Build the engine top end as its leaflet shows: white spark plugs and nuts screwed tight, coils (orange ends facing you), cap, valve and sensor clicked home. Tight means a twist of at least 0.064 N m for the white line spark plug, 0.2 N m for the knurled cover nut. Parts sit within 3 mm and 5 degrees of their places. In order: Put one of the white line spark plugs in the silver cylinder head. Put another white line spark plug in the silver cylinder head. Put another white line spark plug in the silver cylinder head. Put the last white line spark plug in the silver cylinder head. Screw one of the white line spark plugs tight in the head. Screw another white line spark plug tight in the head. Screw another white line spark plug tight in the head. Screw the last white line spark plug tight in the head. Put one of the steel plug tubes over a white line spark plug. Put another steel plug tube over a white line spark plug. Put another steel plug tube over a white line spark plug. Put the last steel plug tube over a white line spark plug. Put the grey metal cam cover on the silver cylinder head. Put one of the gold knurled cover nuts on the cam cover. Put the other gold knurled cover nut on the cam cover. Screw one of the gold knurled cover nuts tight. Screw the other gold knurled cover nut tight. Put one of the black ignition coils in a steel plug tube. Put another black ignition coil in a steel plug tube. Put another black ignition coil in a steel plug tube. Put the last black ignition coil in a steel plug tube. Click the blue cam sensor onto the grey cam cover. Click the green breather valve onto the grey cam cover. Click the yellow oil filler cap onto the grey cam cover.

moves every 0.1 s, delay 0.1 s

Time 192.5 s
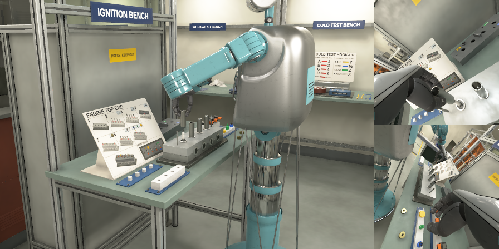C514 R583577749500600500415500447022t515528624i524565626m507566625e663544734 L496588640500600500595500468018t515470624i524437625m505439625e491543565

L500507499
L500514499501500499500
L500521499
L500525499
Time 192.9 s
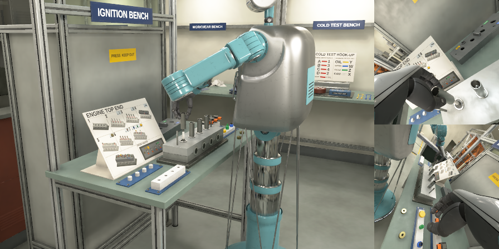C514 R583577749500600500415500447022t515528624i524565626m507566625e663544734 L496592640501600500595499468018t515470624i524437625m505439625e492544564

L500525500
L500522500
L501518500
L500514500
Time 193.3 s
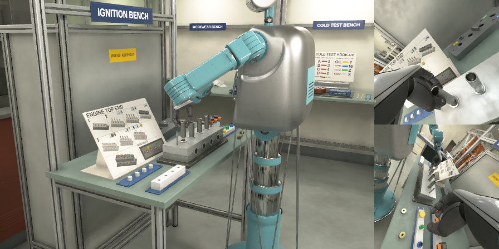C514 R583577749500600500415500447022t515528624i524565626m507566625e663544734 L496602640501600500595499469018t515470624i524437625m505439625e494548563

L500512500e501501500
L500510500
L500506500
hold
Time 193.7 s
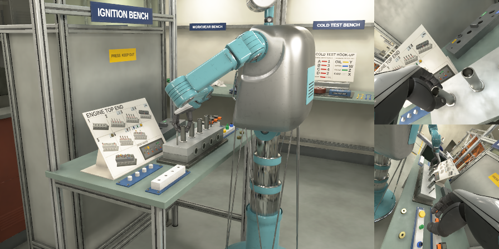C514 R583577749500600500415500447022t515528624i524565626m507566625e663543734 L496607640501600501595499468017t515470624i524437625m505439625e495549563

hold
Rt500499500i500502500m500499500
Rt500491502i499512502m499493496
Rt500476502i497527502m498482478
Rt501467500i496534499m499480462
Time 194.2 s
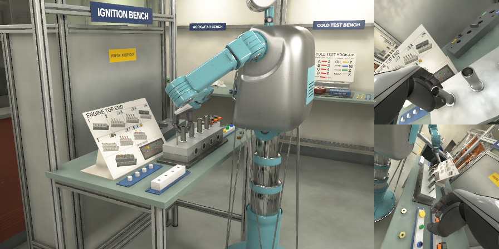C514 R583577749500600500415500447025t515526625i523568626m506564624e663544734 L496607640501600501595499468018t515471624i524438625m505439625e496550563

Rt501470497i493528496m502486461
Rt500480497i494515496m501498474
Rm500500487
Rt500496499m500500494
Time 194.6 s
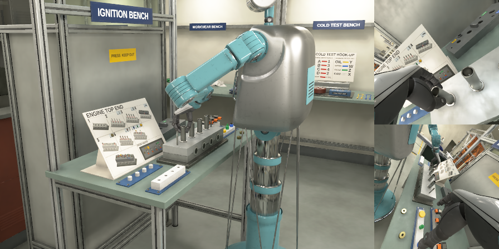C514 R583577749500600500415500447067t515492624i517604625m506544581e663544734 L496607640501600501595499468018t515471624i524438625m505439625e496550563

Rm500499497
Lt500489497i499505499m500506498
Lt500496499i500502499m500502499
Lt500501500i500499500m500499500
Lt500501500i500498500m500499500
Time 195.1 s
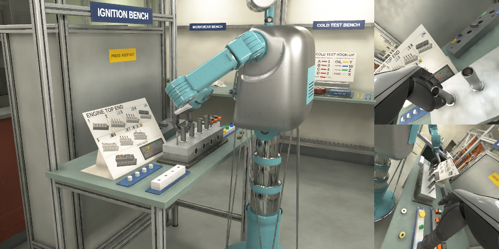C514 R583577749500600500415500447072t515488623i515606624m506544575e663544734 L496607640501600501595499468018t515471624i524437625m505439625e496550563

Lt500501500i500498500m500498500
Lt500502500i500497500m500497500
Lt500505500i500495500m500492500
Lt500510500i500490500m500489500
Lt500507500i500492500m501491500
